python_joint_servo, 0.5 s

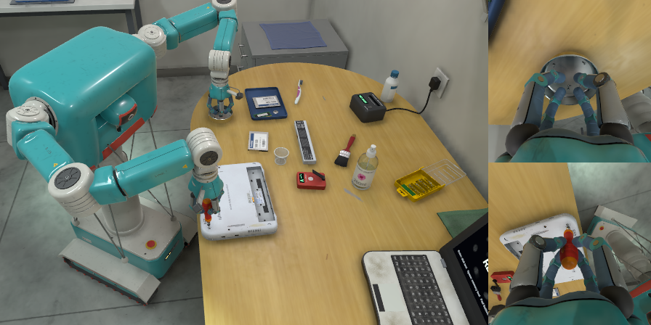R joints 91 47 -59 75 91 -103 -106, 565 -205 875, -2 2 -100, -89 45 3, 17, tips 0 -15 121, 14 0 122, 0 15 122, -16 0 122. L joints 79 86 -73 139 -88 79 16, 332 292 775, 0 0 -100, 58 -82 0, 22, tips 0 17 123, 18 0 123, 0 -18 123, -18 0 123. Torso joints 267. Base. Camera 921 -764 1674, -30 65 -69, 90 44 3
right.servo_j([1.588, 0.812, -1.023, 1.302, 1.590, -1.806, -1.842])
right.gripper.move(0.017)
right.move_thumb(0.000, -0.015, 0.121)
right.move_index(0.014, 0.000, 0.122)
right.move_middle(0.000, 0.015, 0.122)
right.move_ring(-0.016, 0.000, 0.122)
left.servo_j([1.386, 1.497, -1.279, 2.429, -1.542, 1.377, 0.287])
left.gripper.move(0.022)
left.move_thumb(0.000, 0.017, 0.123)
left.move_index(0.018, 0.000, 0.123)
left.move_middle(0.000, -0.018, 0.123)
left.move_ring(-0.018, 0.000, 0.123)
torso.move(0.267)
base.move(0.000, 0.000, 0.000)

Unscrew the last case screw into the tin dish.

right.servo_j([1.596, 0.801, -1.043, 1.289, 1.579, -1.811, -2.641])
right.gripper.move(0.002)
right.move_thumb(0.000, 0.014, 0.098)
right.move_index(-0.025, 0.007, 0.086)
right.move_middle(0.005, -0.025, 0.085)
right.move_ring(0.023, 0.008, 0.087)
left.servo_j([1.385, 1.495, -1.280, 2.428, -1.543, 1.376, 0.287])
